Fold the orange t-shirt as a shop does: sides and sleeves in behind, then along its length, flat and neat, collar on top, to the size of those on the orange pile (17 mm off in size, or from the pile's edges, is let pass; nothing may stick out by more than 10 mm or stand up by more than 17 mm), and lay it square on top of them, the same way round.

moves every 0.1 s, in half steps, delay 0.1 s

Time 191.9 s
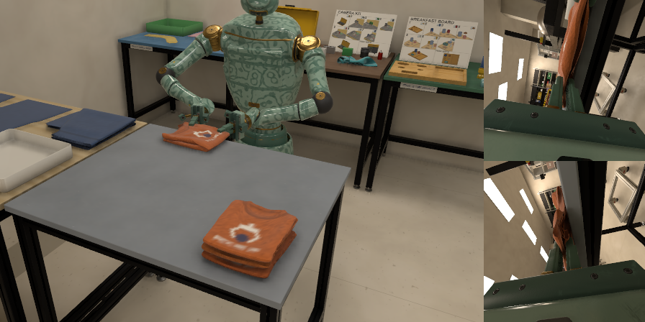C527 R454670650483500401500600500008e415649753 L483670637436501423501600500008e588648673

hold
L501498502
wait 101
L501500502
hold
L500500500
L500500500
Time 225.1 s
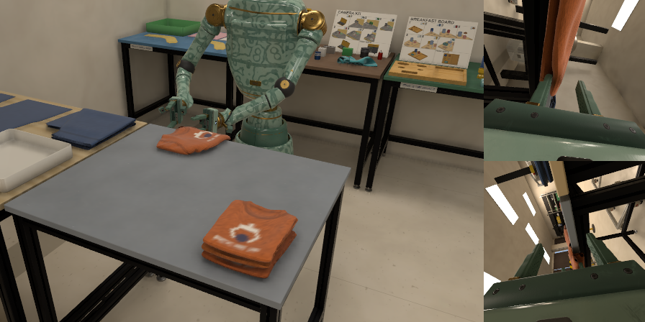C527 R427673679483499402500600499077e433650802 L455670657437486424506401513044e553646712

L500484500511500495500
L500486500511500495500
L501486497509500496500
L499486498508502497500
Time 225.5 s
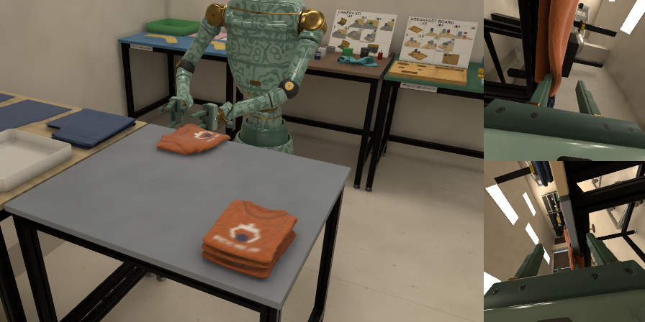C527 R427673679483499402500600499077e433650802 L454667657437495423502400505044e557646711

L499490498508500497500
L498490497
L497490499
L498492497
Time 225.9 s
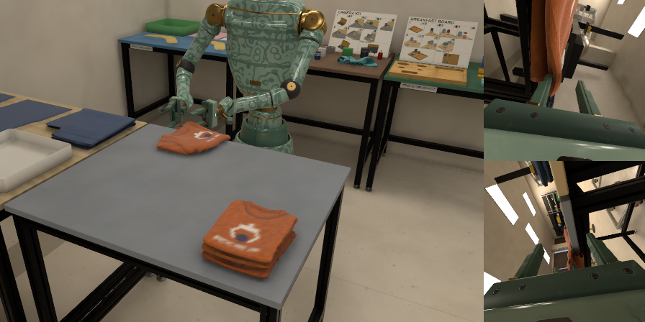C527 R427673679483499402500600499077e433650802 L454665656437500423500400500044e559646710

hold
L499498498
L500498500
hold
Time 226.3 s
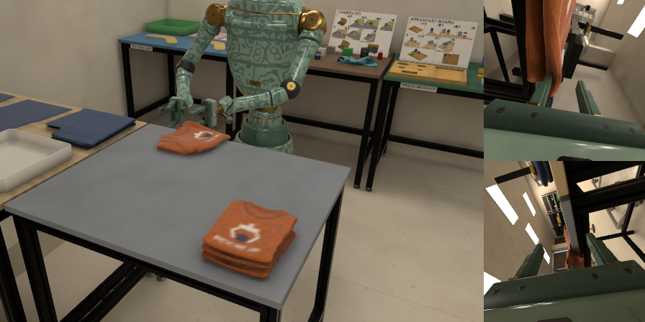C527 R427673679483499402500600499077e433650802 L454664655437500423500400500044e558646709

hold
hold
L499498498
L497498495500502500500
L497498495
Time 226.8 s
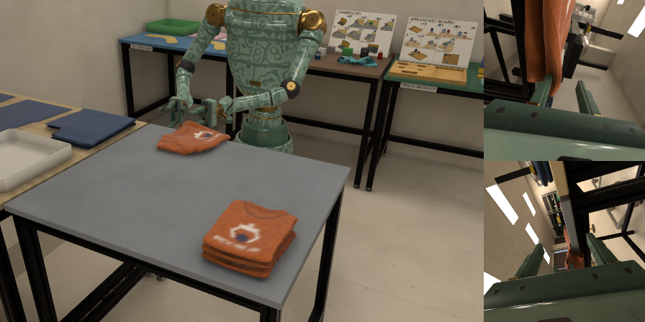C527 R427673679483499402500600499077e433650802 L454664655437500423500400500044e558646709

L497498495
L496498493
L497498492
L497500492
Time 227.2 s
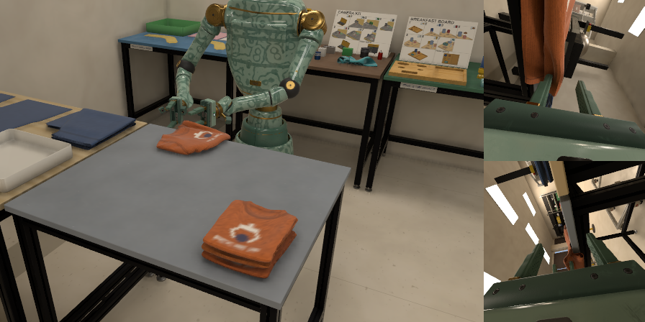C527 R427673679483499402500600499077e433650802 L453663654436500423500400500044e557645708

L496500493499500498503
L496500493499500498503
L497500495500500500495
L497498495
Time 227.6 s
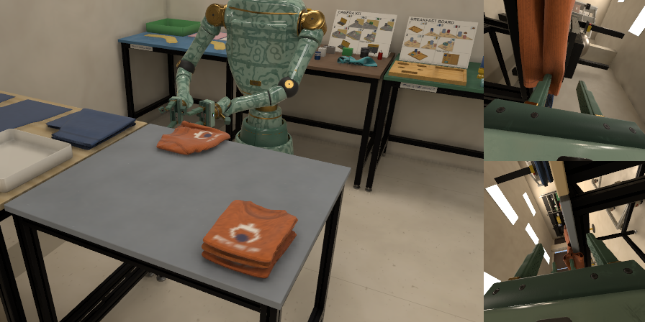C527 R427673679483499402500600499077e433650802 L452664652436500423499400500047e556644708

L497498495
hold
hold
hold
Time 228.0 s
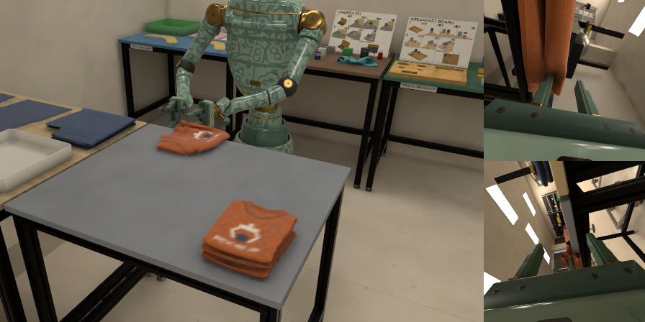C527 R427673679483499402500600499077e433650802 L451664651436500423500400500040e555643708

L501500502503500498500
L502500503506500498500
L502498503508500497500
L502498503509500496500
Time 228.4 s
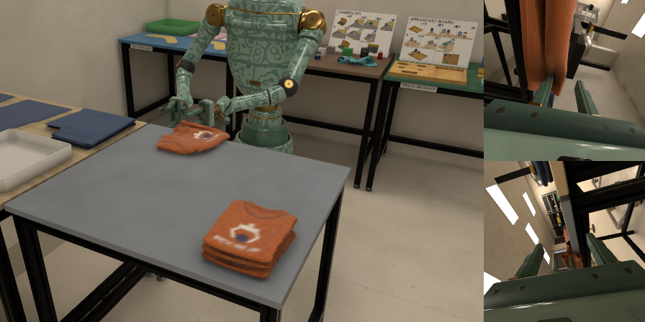C527 R427673679483499402500600499077e433650802 L451664651436503423499400497040e555643708

L504498502511500495500e510498489
L505498504511500495500
L503498505511500495500e507494486
L502500506511500495503
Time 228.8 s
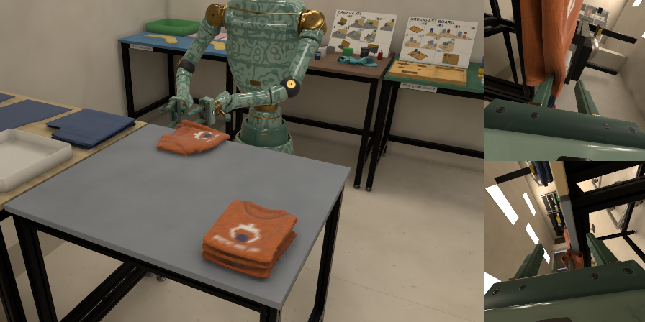C527 R427673679483499402500600499077e433650802 L452664652436512424495401488040e557643706

L503500505511500495500e506492487
L505502504509500496495
L503500505507500496500e503490486
L503500505507500496500e503490486
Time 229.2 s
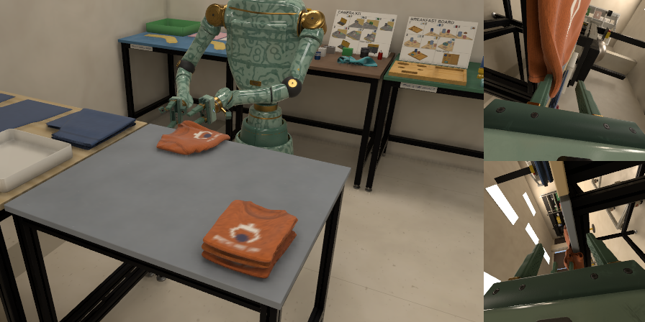C527 R427673679483499402500600499077e433650802 L453664653437520425492402481038e559642703

L502500503505500497500e502494492
hold
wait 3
L500500500501500502493
L500504500501500502487e498494494
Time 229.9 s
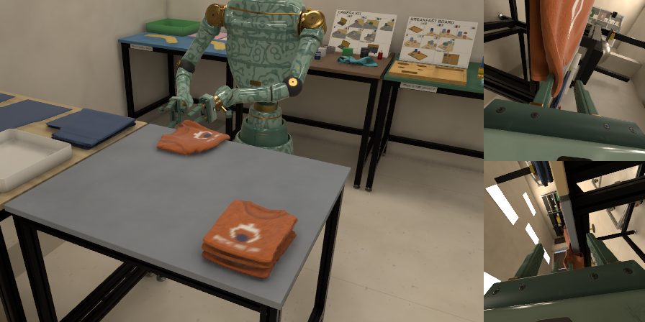C527 R427673679483499402500600499077e433650802 L453664654437523426490403478038e559641701

L501506502e497492492
L501506502500500500480e498492494
L501506502e498494494
L501506502500500500494e498494494
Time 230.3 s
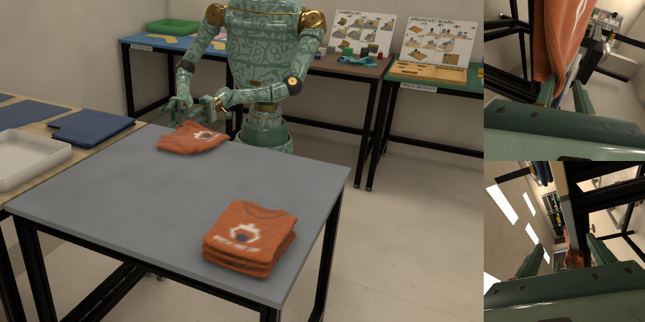C527 R427673679483499402500600499077e433650802 L453665654437523426490403478018e559639700

L501504502e497494492
L501504502500500500494e497492492
L501504502500500500494e497494495
L501504502500500500497e497494495
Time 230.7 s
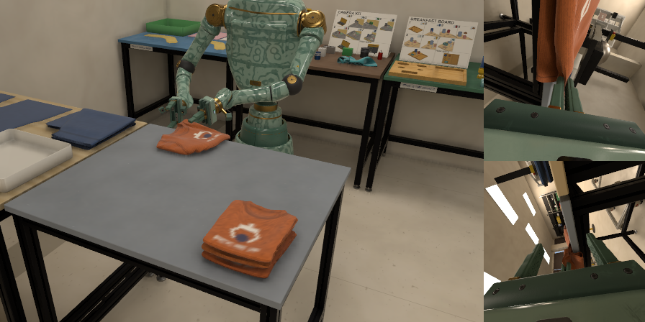C527 R427673679483499402500600499077e433650802 L453667654437523426490403478005e559638699

L501504502
L501504502
L501502502500500500508
hold
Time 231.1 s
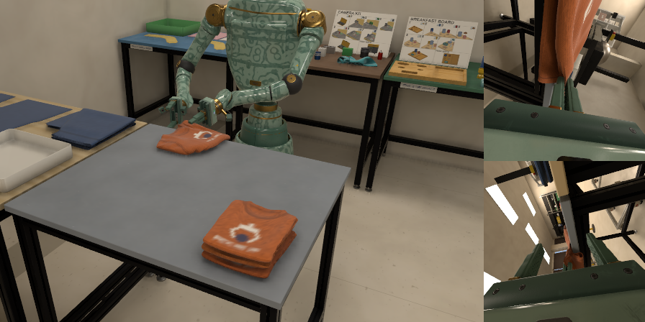C527 R427673679483499402500600499077e433650802 L453668654437523426490403478004e558637698

hold
L500498500500500500490
hold
hold
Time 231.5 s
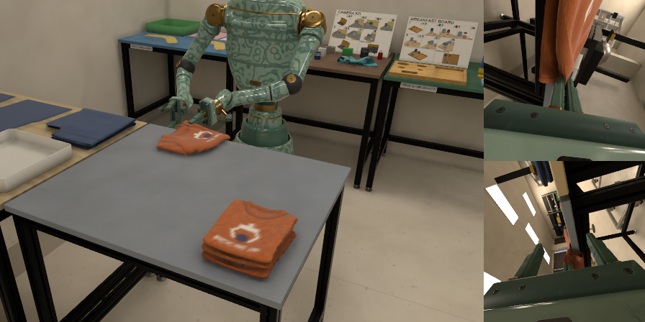C527 R427673679483499402500600499077e433650802 L453668654437523426490403478004e558637698

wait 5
L501492502504498502500
R500498500502500499500 L501484502506498506500
L502480499507496510500
L502478499508496512500
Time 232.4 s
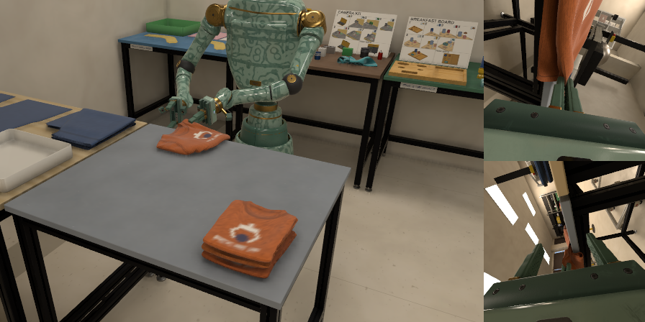C527 R427673679483500402500600500077e433650802 L453666654437524426493403475004e559637698

L502478499509496511500
L502476496510496512500
L504474495510496515500
L505472497511496517500
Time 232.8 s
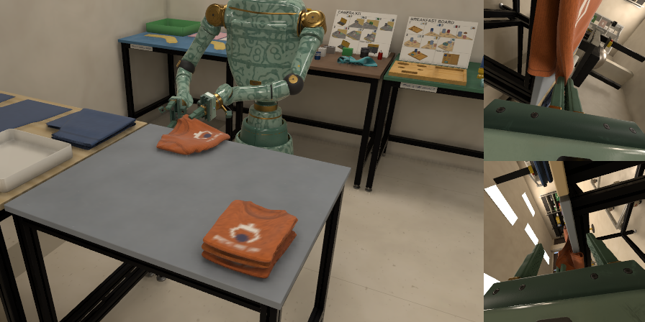C527 R427673679483500402500600500077e433650802 L453662654437523426502405468004e560637698

L507472496513496516500
L507470493513494516500
L508468490511494517500
L510468489512496518500
